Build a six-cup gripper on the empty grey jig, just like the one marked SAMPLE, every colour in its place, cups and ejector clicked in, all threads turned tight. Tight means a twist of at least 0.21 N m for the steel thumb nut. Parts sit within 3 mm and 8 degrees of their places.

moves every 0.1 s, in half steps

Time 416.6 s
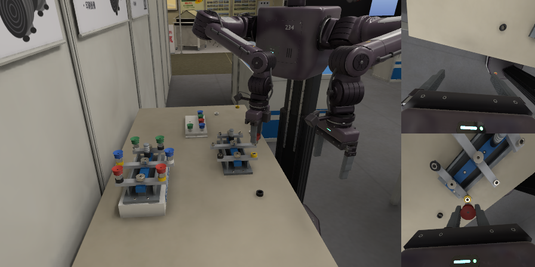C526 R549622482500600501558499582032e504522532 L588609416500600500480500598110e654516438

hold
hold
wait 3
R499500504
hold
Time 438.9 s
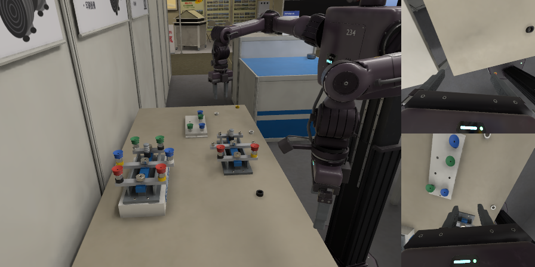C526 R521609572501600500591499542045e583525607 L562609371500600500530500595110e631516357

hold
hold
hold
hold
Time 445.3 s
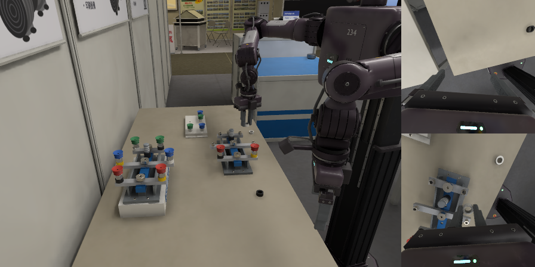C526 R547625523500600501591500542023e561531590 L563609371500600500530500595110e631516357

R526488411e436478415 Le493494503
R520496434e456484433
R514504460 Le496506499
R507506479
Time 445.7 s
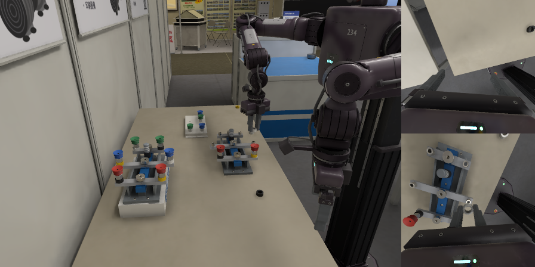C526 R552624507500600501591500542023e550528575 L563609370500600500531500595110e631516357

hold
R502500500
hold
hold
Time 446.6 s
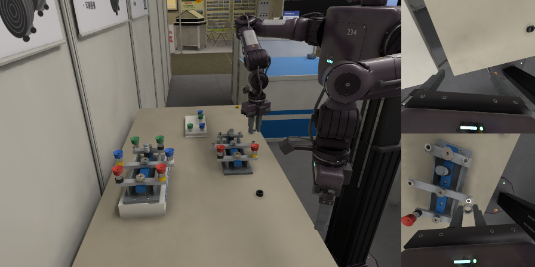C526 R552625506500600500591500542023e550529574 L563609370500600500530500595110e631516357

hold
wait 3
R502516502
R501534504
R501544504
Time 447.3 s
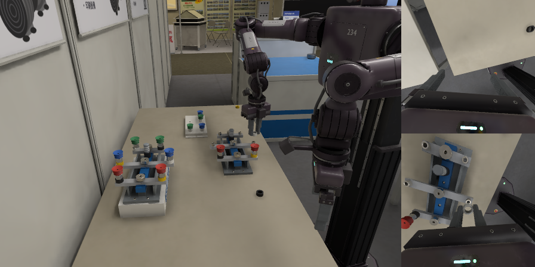C526 R552629506500600500591500542023e549531574 L563609370500600500530500595110e631516357

R501544504498500500500
R502534502
R502522502
R502516502
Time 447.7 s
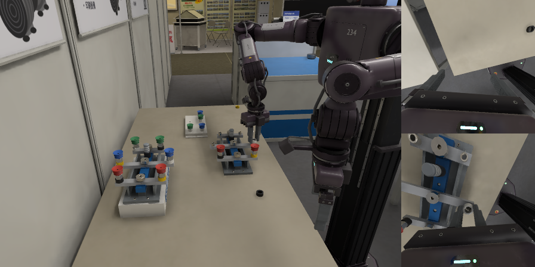C526 R552636507500600500591500542023e549535573 L563609370500600500530500595110e631516357

R502514502
R502508502
hold
R502500502
hold
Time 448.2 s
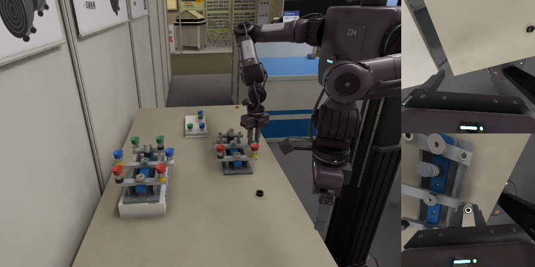C526 R552638507500600500591500542023e549536573 L563609370500600500530500595110e631516357

R502500502500500500514
hold
hold
hold
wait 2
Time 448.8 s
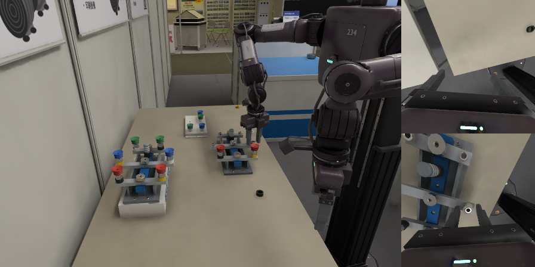C526 R552639507500600500591500542037e549536573 L563609370500600500530500595110e631516357

R502496502
R503484509
R503474523
R503474557
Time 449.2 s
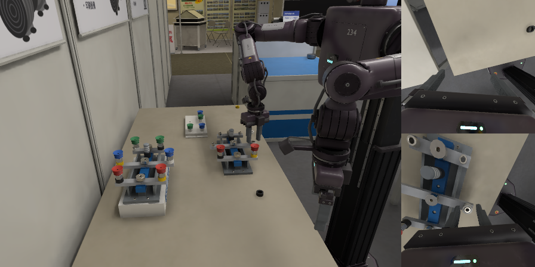C526 R552636509500600500591500542037e551534576 L563609370500600500530500595110e631516357

R502480591
R503490616e578484599
R503498624e592486599
R503504624
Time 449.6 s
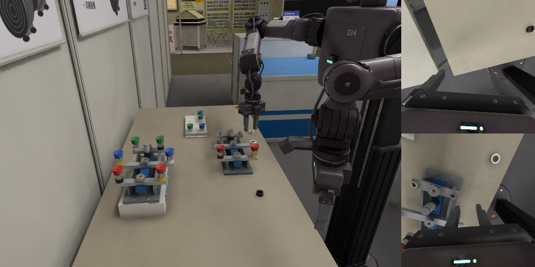C526 R552633532500600499591500542037e568531597 L563609371500600500531500595110e632516357

R503504624
R503504624
R503504624
R503506624
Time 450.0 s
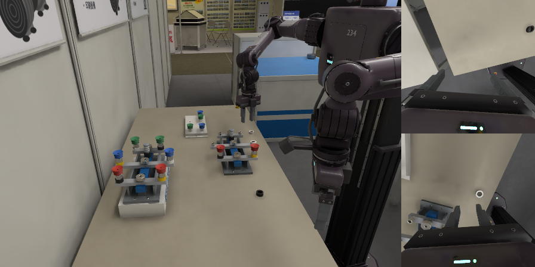C526 R553634559500600499591500542037e595533611 L563609371500600500530500595110e631516357

R503506624
R503504624
R501504624e566504506
R501504624e550508502
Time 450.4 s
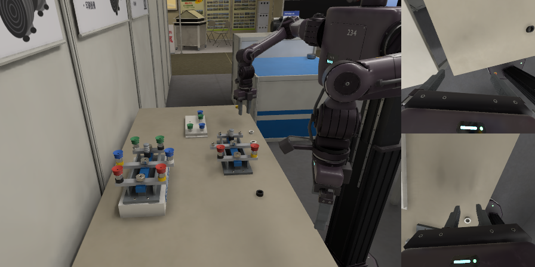C526 R553636587500600499591500542037e614534615 L563609371500600500530500595110e631516357

R502504622e534502501
R504504622e520500499
R503504624502500500500e510498500
R504502622e498496500
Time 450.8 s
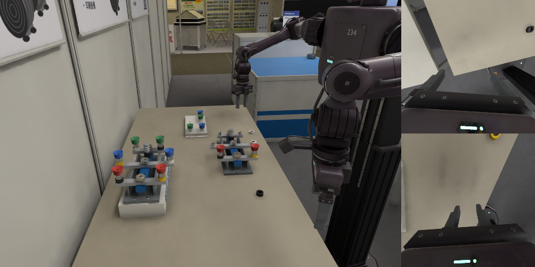C526 R553637614500600499591500542037e619534615 L563609371500600500530500595110e631516357

R504504622e484496500
R502504622e470498499
R502504618
R502506606
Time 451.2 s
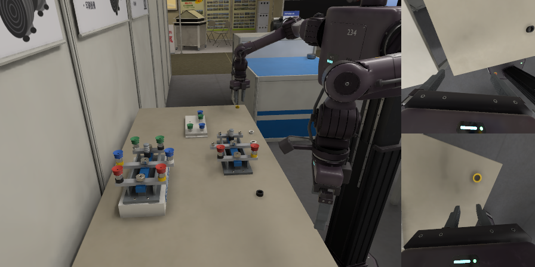C526 R554638641500600499591500542037e613533615 L563609371500600500530500595110e631516357

R503510587
R503512559
R503512535
R502506514
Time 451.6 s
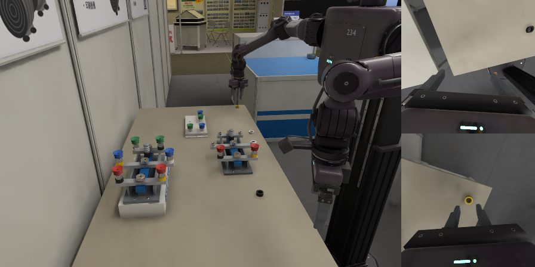C526 R554641655500600499591500542037e603533614 L563609371500600500530500595110e631516357

R504500503
hold
hold
hold
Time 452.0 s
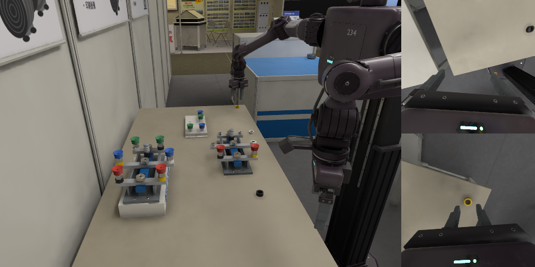C526 R554641656500600500591500542037e603533613 L563609371500600500530500595110e631516357

hold
R503498496
R503498494
hold
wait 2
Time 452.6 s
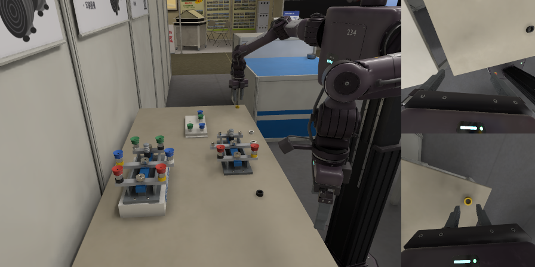C526 R554641655500600500591500542037e603533614 L563609371500600500530500595110e631516357

R502514498
R500530498
R500538500
R500542500
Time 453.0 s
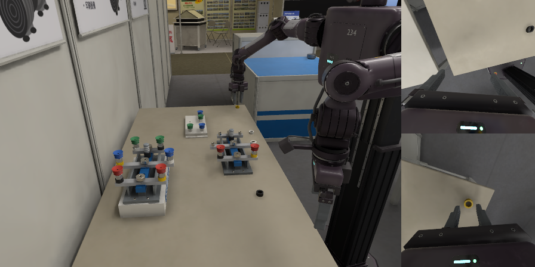C526 R554647655500600500591500542037e599534613 L563609371500600500530500595110e631516357

R502534498
R503520496
R504508499
hold
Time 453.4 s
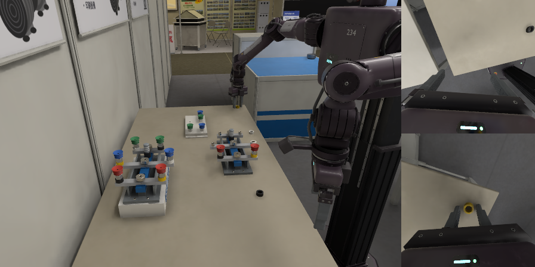C526 R554653655500600500591500542037e595535611 L563609371500600500530500595110e631516357

hold
hold
hold
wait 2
R500496500
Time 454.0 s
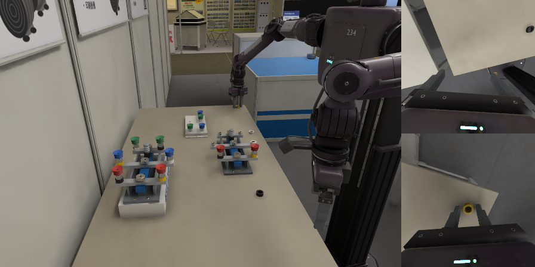C526 R554653655500600500591500542037e595535611 L563609371500600500530500595110e631516357

hold
hold
hold
R502498498500500500462
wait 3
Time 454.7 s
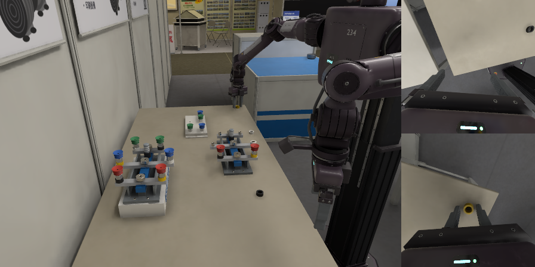C526 R554653656500600500591500542033e595535611 L563609371500600500530500595110e631516357

hold
hold
R501490494
R500476488
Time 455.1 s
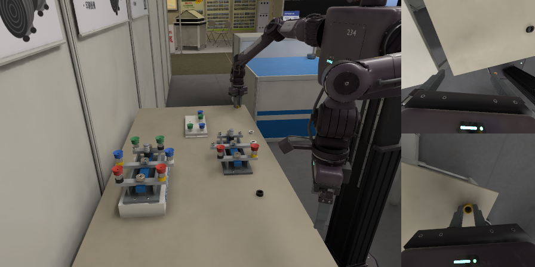C526 R554652655500600500591500542023e595535612 L563609371500600500530500595110e631516357

R495466467
R485462437e543486511
R475462409e537486508
R472470393500500500500
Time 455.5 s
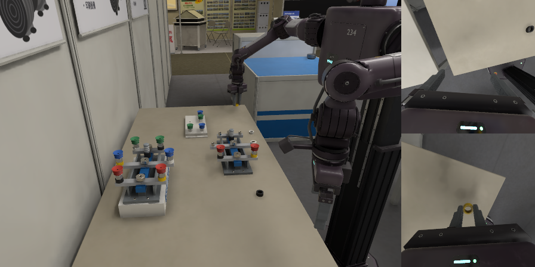C526 R550645643500600500591500542023e605532614 L563609371500600500530500595110e631516357

R467476386
R467480386
R467480384
R469480384
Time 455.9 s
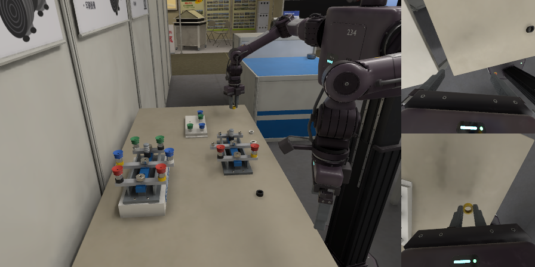C526 R542640618500600501591500542023e606531614 L563609371500600500530500595110e631516357

R467480384
R467480384
R469480384
R469480384
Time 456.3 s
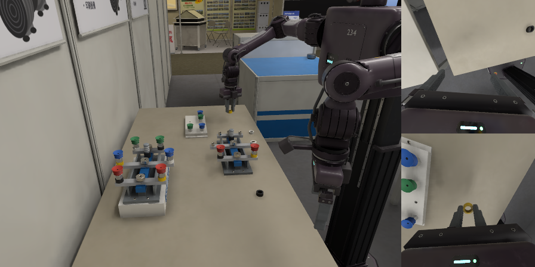C526 R535636592500600500591500542023e597532612 L563609371500600500530500595110e631516357

R469480384
R467480384
R467480384e415498463
R469480386e412490454
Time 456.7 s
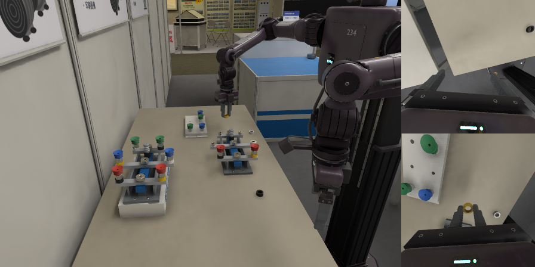C526 R527632566500600500591500542023e582533606 L563609371500600500530500595110e631516357

R469478386
R469480386
R469480386
R469480386
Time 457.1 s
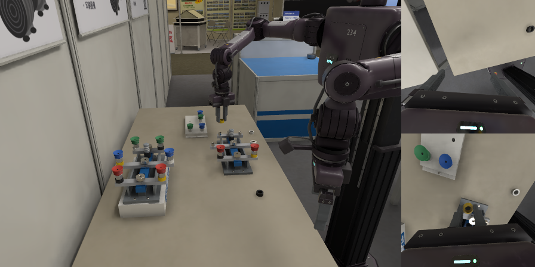C526 R520628541500600500591500542023e564532593 L563609371500600500530500595110e631516357

R469480386
R469480386e431490409
R472484395e441476406
R475488409e455474412
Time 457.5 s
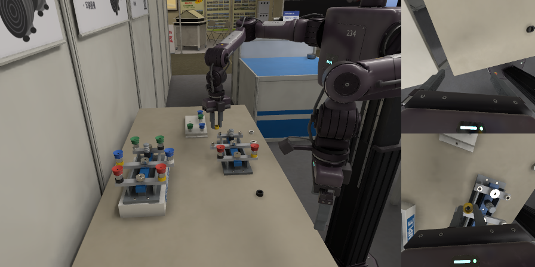C526 R513624516500600500591500542023e550530574 L563609370500600500530500595110e632517357

R480496430e468486428
R488506458
R495508481
R499504496
